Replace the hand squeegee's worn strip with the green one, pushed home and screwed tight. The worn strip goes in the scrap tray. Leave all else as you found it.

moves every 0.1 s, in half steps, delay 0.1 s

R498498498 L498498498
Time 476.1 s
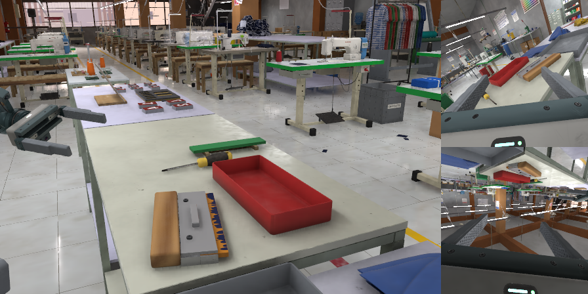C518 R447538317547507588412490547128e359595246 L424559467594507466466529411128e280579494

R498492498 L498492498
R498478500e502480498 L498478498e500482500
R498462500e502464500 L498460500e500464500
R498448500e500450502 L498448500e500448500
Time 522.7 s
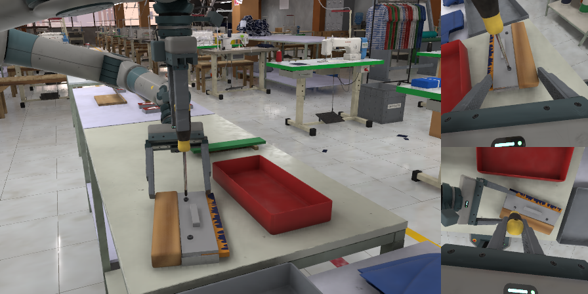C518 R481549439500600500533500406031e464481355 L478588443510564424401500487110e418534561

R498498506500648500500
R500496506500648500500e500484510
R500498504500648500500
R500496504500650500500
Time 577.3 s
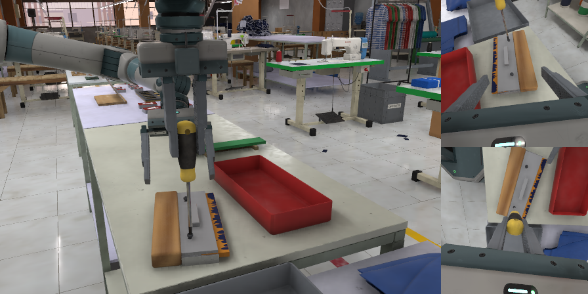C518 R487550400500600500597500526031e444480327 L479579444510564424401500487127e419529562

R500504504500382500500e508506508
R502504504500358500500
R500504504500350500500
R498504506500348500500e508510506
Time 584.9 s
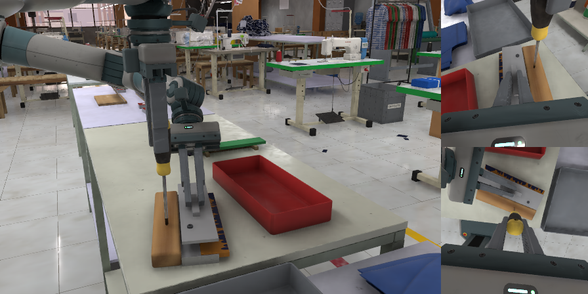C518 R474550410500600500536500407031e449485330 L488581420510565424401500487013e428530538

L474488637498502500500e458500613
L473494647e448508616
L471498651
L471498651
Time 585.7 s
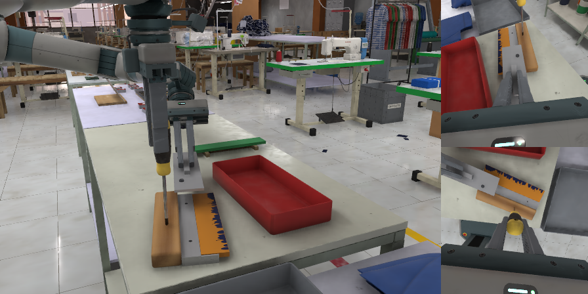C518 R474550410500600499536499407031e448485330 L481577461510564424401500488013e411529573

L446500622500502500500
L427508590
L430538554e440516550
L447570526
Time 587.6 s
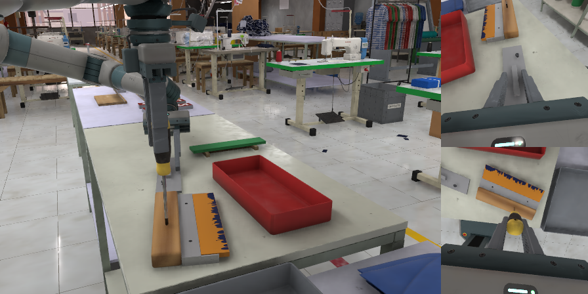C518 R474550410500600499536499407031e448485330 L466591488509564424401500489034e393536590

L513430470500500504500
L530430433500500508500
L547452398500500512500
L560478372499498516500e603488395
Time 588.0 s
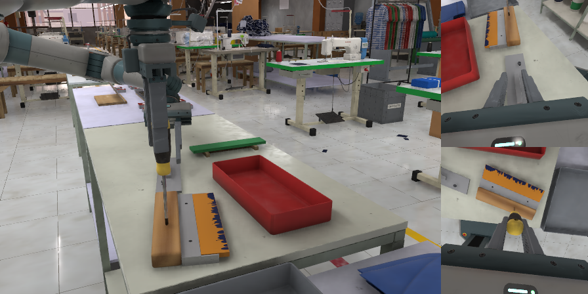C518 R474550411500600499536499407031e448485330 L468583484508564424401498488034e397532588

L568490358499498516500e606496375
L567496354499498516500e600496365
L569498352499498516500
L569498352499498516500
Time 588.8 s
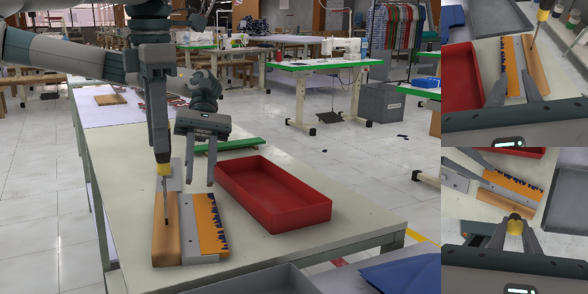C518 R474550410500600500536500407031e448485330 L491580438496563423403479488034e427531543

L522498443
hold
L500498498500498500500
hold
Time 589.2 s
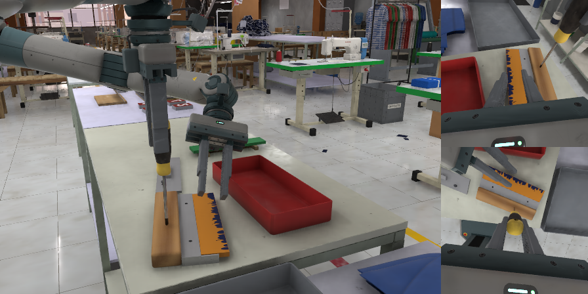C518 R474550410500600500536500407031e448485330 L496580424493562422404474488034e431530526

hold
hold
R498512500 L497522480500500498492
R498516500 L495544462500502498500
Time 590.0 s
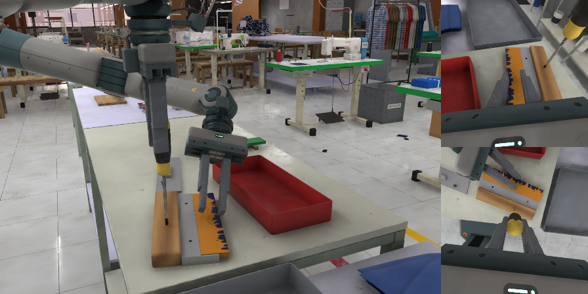C518 R474550410500600500536500407031e449485330 L496587419493562422404474488026e430534520

L494528502
hold
hold
hold
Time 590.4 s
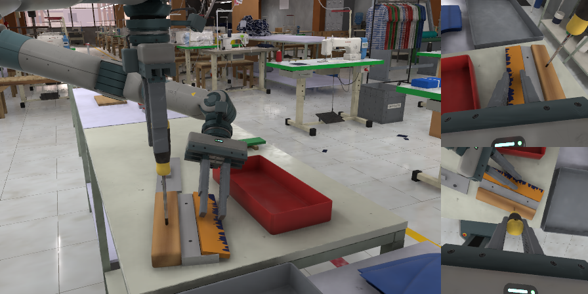C518 R474550410501600499536499407031e449485330 L496588419494561421404475488026e430536519

L498504502504502504474
R498516500 L498488500504502502500
R500504500 L486474496506500494500
R500490500 L468466493507500482500
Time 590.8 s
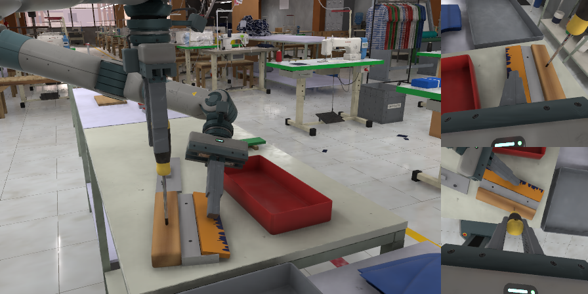C518 R474550410500600499536499407031e449485330 L496588419494561421404475488000e430535519

R500476500 L448470494507500466500
R498464500 L434484494505500458500
R496464502 L442498496503502464500
L460508497499502478500
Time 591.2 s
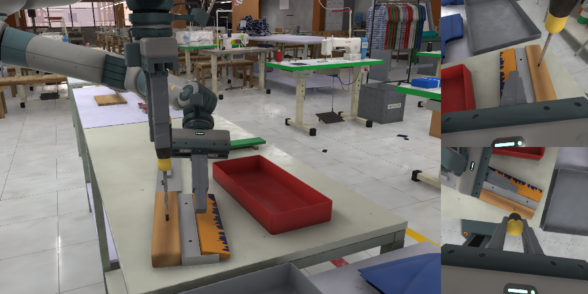C518 R475547410500600500536500407031e448484330 L489585418506565424401493487000e430531531

L480518497
L492524498
L496518500
hold
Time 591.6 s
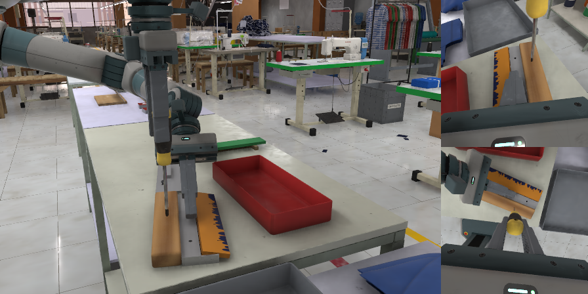C518 R475546410500600500536500407031e448483330 L486588417509564424401500487000e428532536

hold
hold
R498498500
hold
hold
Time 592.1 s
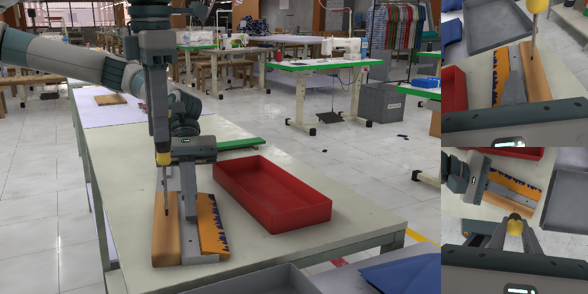C518 R475545410500600500536500407031e448483330 L486588417509564424401500488000e428533536

hold
R498498500
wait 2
L496498502500500498540
L494496502500500498540
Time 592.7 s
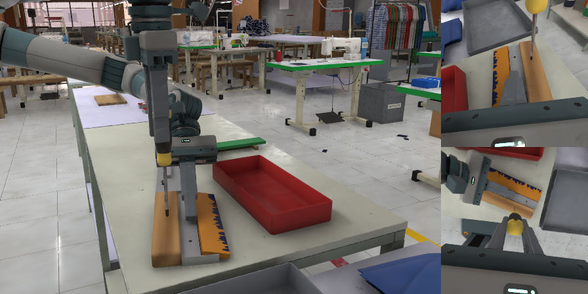C518 R475546410500600500536500407031e448483330 L486588417509564424401500488000e428533536

L498496502500500498540
R498498502 L502496502500500500518
L504496502
R496498502 L506496502
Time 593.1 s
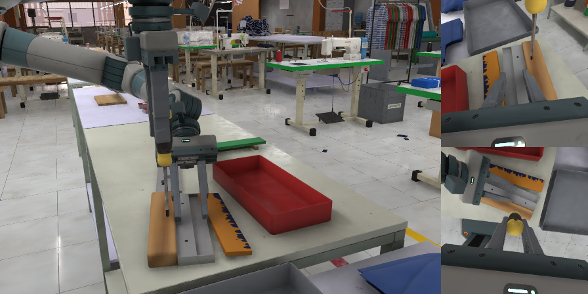C518 R475546410500600500536500407031e448484330 L486588418510564424401500487040e428533536

L506496502
hold
L500498502
hold
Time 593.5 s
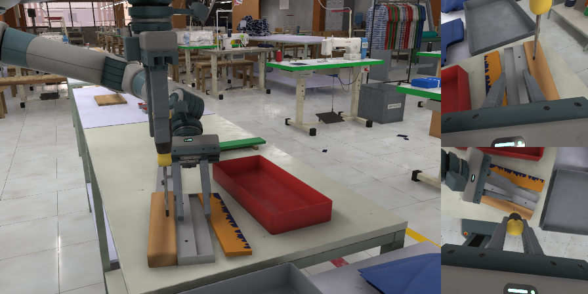C518 R475546410500600500536500407031e448484330 L488588418510564424401500487040e428533535

hold
hold
L498498502500500500486
hold
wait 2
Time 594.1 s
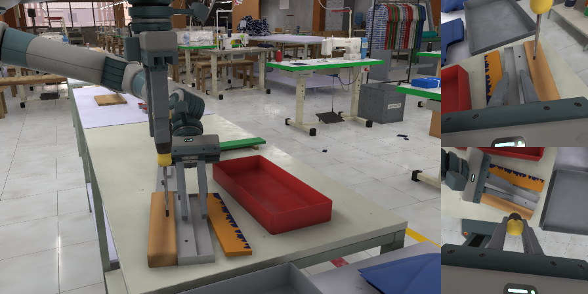C518 R475546410500600500536500407031e448484330 L488588418510564424401500487026e428533535

L498494500
L502478506500500502500
L514460514500500508500
L541456533499500520500
L564460548497500530500
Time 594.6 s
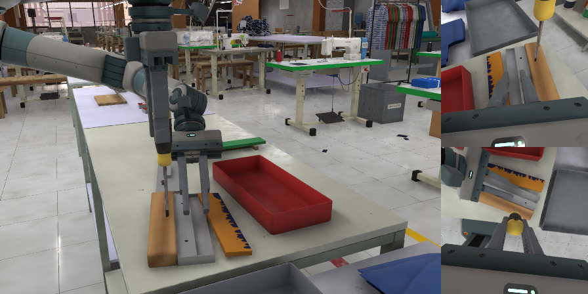C518 R475546410500600500536500407031e448484330 L489585419508564424401498487026e429532535

L557474542495500528500
L533484525497500518500
hold
hold
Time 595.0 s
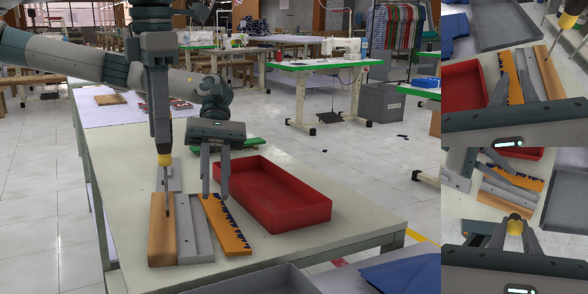C518 R475546410500600500536500407031e448484330 L498581425499563423402483488026e430530529

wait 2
L498498502
hold
L496498504
hold
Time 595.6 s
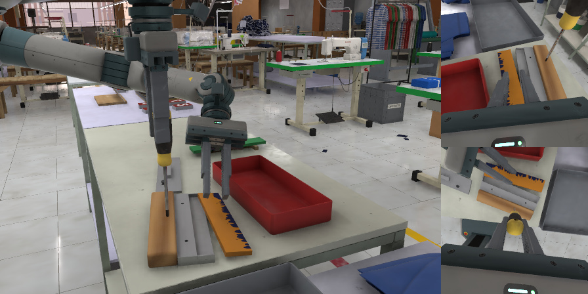C518 R475546410500600500536500407031e448484330 L498581425499564423402483487026e430530529

hold
hold
hold
L508516488500488494535
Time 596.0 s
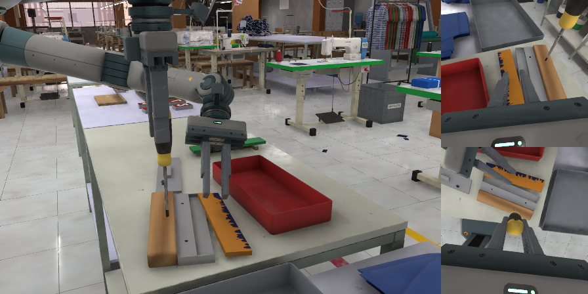C518 R475546410500600500536500407031e448484330 L498581425499564423402483487026e430530529

L517534477502478488500
L517544475502476488500
L513538482502482490500
L506532490
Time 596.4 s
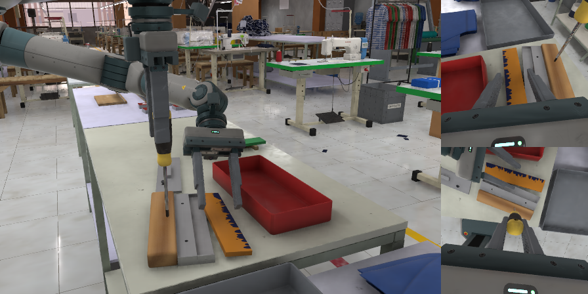C518 R475546410500600500536500407031e448484330 L500586422510564424403488478061e430532529

L498528494
L496518498500498498500
hold
hold
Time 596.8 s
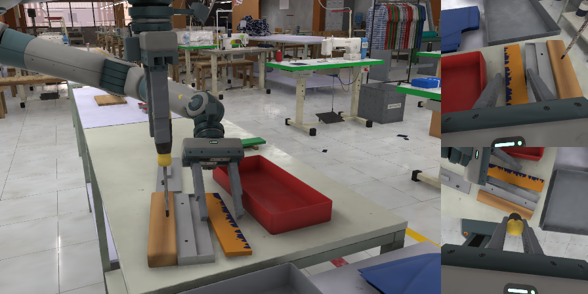C518 R475546410500600500536500407031e448484330 L501591421513564424404490475061e429535529

hold
L496498502500500500460
L496498502500500500460
L496498500500500500460
L496498500500500500490
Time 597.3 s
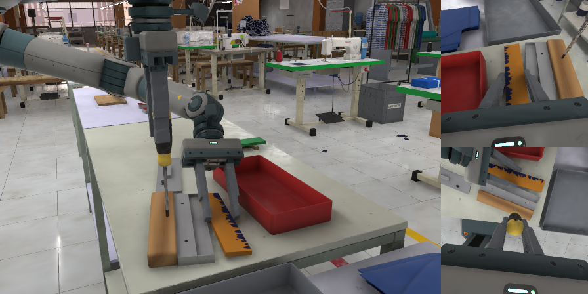C518 R475546410500600500536500407031e448484330 L501591421513564424404490474047e429535529

L496498500500500500490
L498498500500500500490
L498494502
L500472502
L504444504e510464504
L510412516500498498500e514442516
L519400533500496498500
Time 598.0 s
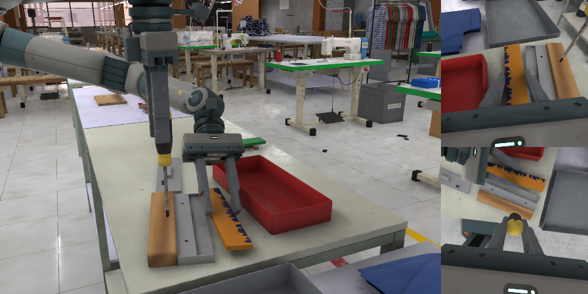C518 R475546410500600500536500407031e448484330 L502587421513564424404490474047e430533529

L536420567500494496500
L553452600502490492500
L568480626502488490500
L572492638502486490500
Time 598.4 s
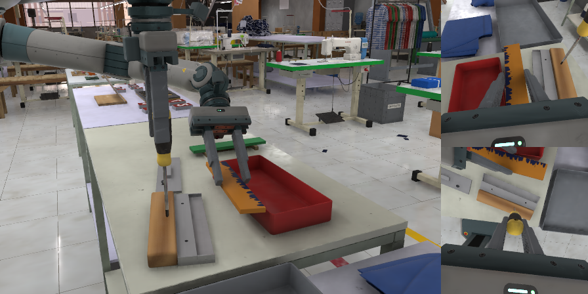C518 R475546410500600500536500407031e448484330 L508575432518564426405493471047e430524536

L574496640504486490500
L570496634504486490500
L549496597504490492500
L526496555
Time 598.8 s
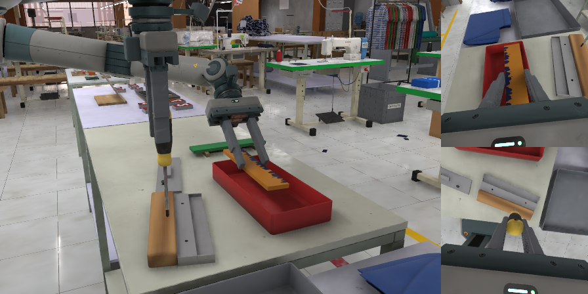C518 R475546410500600500536500407031e448484330 L521575454527564428407498463047e428524544

L509498520
hold
hold
hold
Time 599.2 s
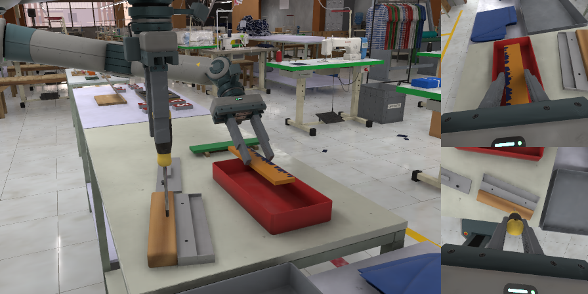C518 R475546410500600500536500407031e448484330 L523575458529564429408500462047e427524546

L509516472
L518538447
L518562445
L511572466
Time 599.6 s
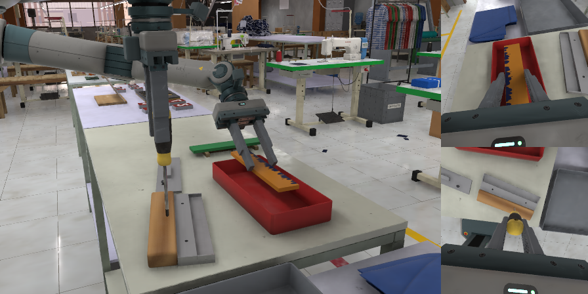C518 R475546410500600500536500407031e448484330 L525579454529564429407500462047e429526541

L502566490
L496552500
L496530502
hold
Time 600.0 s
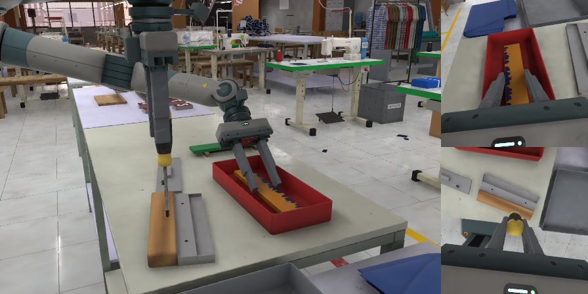C518 R475546410500600500536500407031e448484330 L526589451529564429408500462047e429532533

hold
hold
hold
hold
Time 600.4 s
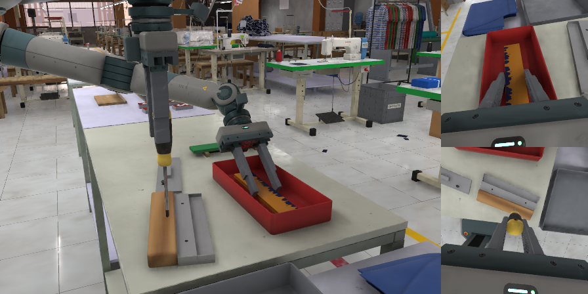C518 R475546410500600500536500407031e448484330 L526591451529564429408500462047e429533532

hold
hold
L494496502
hold
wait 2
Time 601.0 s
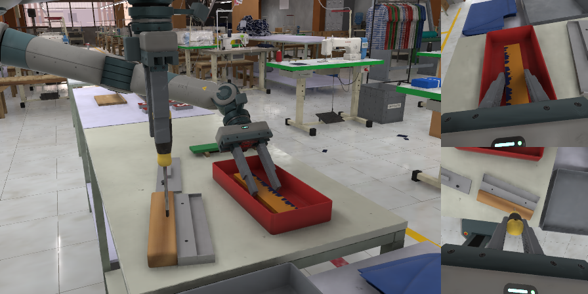C518 R475546410500600500536500407031e448484330 L526591451529564429408500462047e429533533

hold
L496496500500500500512
hold
hold
hold
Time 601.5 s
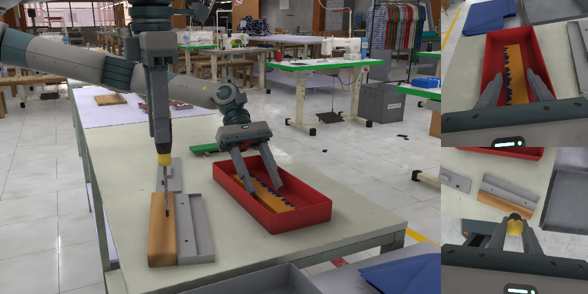C518 R475546410500600500536500407031e448484330 L526590451529564429408500462059e429533533

L494474506500498500500
L492434512500494500500
L487414532500484498500
L478424561500470498500
L469450581500460500500e470428625
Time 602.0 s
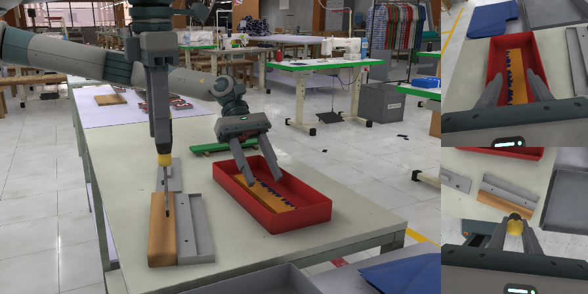C518 R475546410500600500536500407031e448484330 L526583453532565431409500459059e429529539

L465472585498456500500e471414611
L466486579498458500500e477408585
Re500496500 L466496573498462502500
L466498573498464502500e476434555
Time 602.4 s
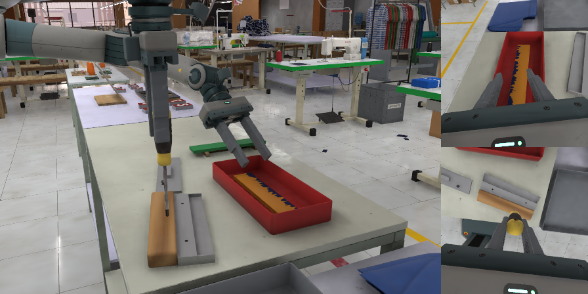C518 R475546410500600500536500407031e448484330 L522577466548564440421501439059e424515558

Re502496502 L466498573498462502500
L466498575498462502500
L468500577498460500500
L469496587498454500500
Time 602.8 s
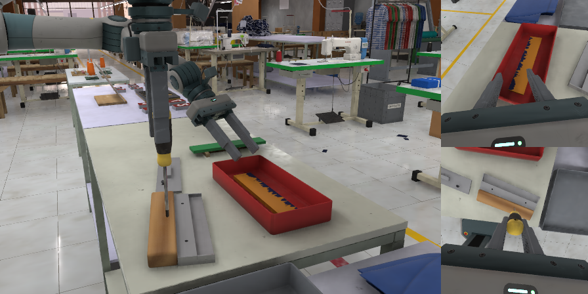C518 R475546410500600500536500407031e448483330 L517577477558565451436500424059e419507568

L461496607500444498500
L454496629500432498500e440570562
L451494646500426498500e440560558
L449492652498422498500e447546548
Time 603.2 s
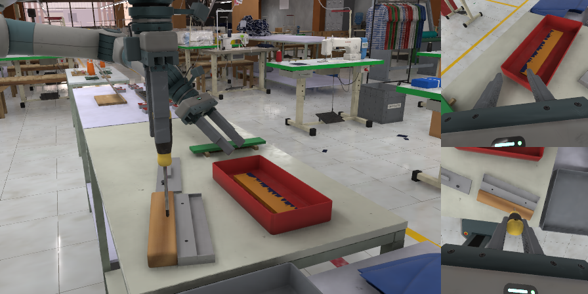C518 R475546410500600500536500407031e448483330 L511578494570565470460500408059e410517579

L447494652498422498500e457536535
L443498652500420498500e465530527
L443498652500420500500e473522521
L448498636500430500500e480514515
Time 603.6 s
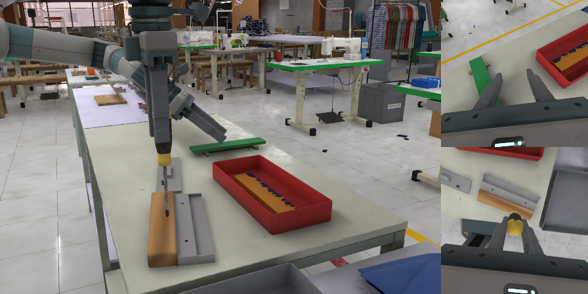C518 R475546410500600500536500407031e448483330 L502577518577564501502499400059e402524586

L465498591502452500500
L479500547
hold
hold
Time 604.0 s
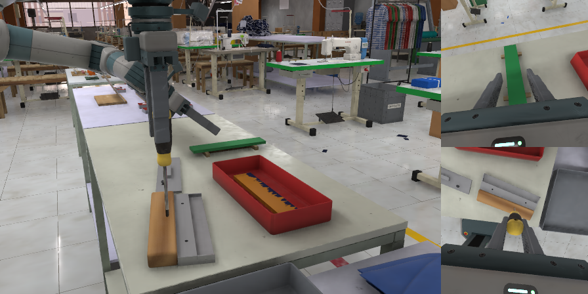C518 R475546410500600500536500407031e448483330 L496577535573564525533499406059e399526588

hold
hold
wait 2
L500500500
hold
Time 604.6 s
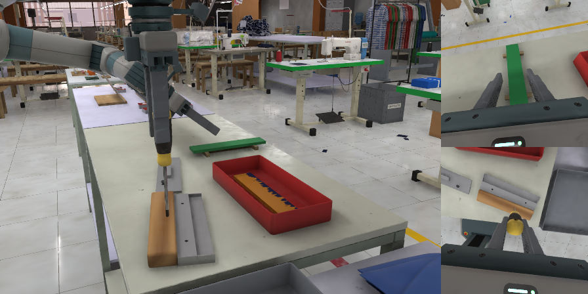C518 R475546410500600500536500407031e448483330 L496577535572564526534500406059e399526588

hold
hold
L528518513498500500509
L557536524
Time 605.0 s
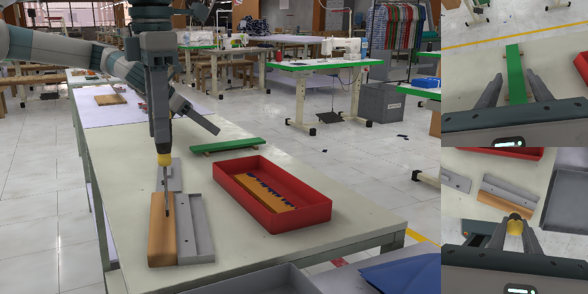C518 R475546410500600500536500407031e448483330 L496577535572564526534500406059e400526588

L569548530500498500500
L559546526
L536540515
L516532507
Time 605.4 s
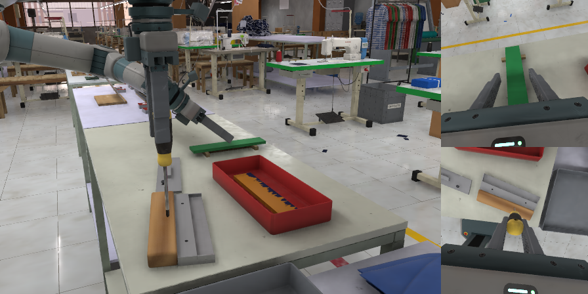C518 R475546410500600500536500407031e448483330 L506584539572565527535500406068e402529585

L504520502
hold
hold
hold
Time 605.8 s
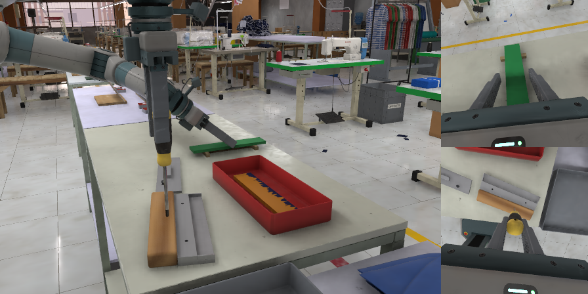C518 R475546410500600500536500407031e448483330 L508588540572564527535500406068e402531584

hold
L498498502500500500460
L496498502500500500460
L496498502500500500460e502494500
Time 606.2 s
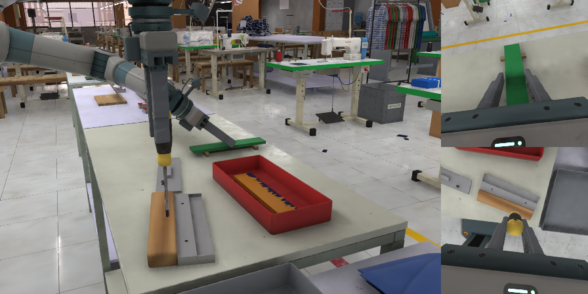C518 R475546410500600500536500407031e448483330 L508589540572564527535500406047e402532583

L496498500500500500490
L498498500500500500490
L498498500500500500490
L498490500
L498454496500502500500
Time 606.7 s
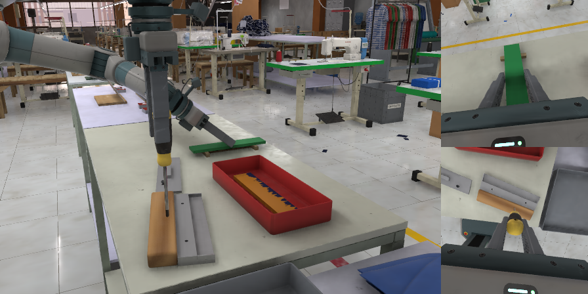C518 R475546410500600500536500407031e448483330 L508589540572564527535500406047e402531584

L498414486498506500500
L493404454498520500500e504446514
L488424420496534500500e504454510
L484454384494550500500e504472504
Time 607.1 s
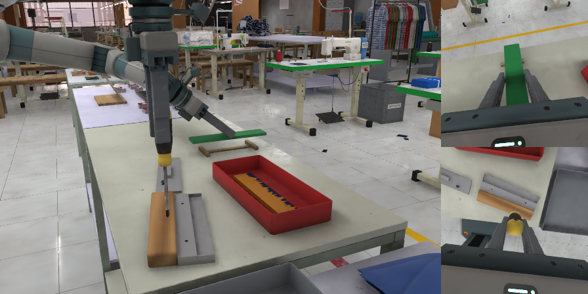C518 R475546410500600500536500407031e448483330 L508581539572565525533500406047e402526585

L484476360494560500500e506486498
L481490347492568500500e510486494
L481496341492570500500e516486488
L479496339492570502500e523484479
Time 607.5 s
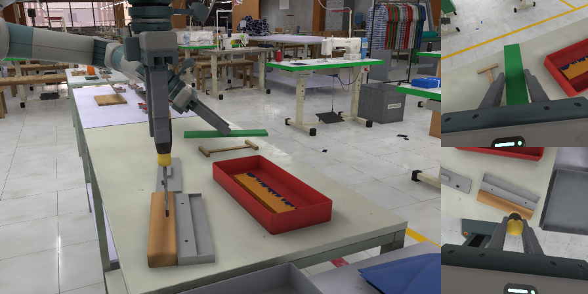C518 R475546410500600500536500407031e448483330 L506574517576565499501497400047e403522585

L479496339492570502500e533478469
L479496339494570504500e543470459
L479498339494570504500e550452450
L477496341494570504500
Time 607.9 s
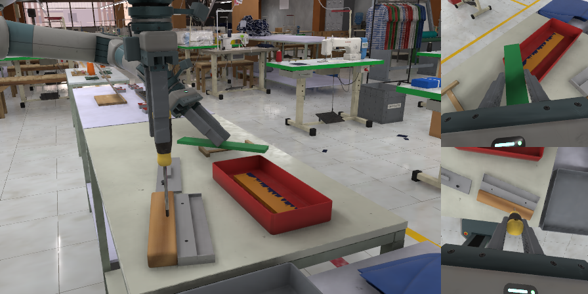C518 R475546410500600500536500407031e448483330 L503574491568566468463493407047e408518581

L477496345494568504500
L479494353494564504500
L484494360496560504500
L484494360496560504500e553538400
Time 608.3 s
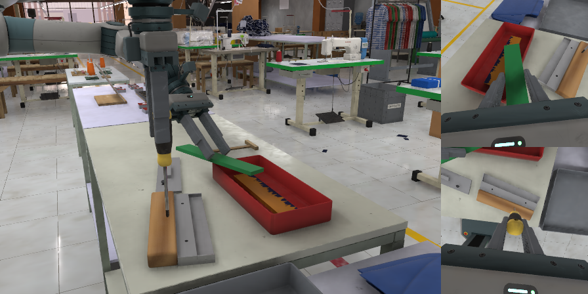C518 R475546410500600500536500407031e448483330 L500574465548567443431489429047e418509570

L481496355498564504500
L477498347496566504500
L475498347496568504500
L476516365496558504500
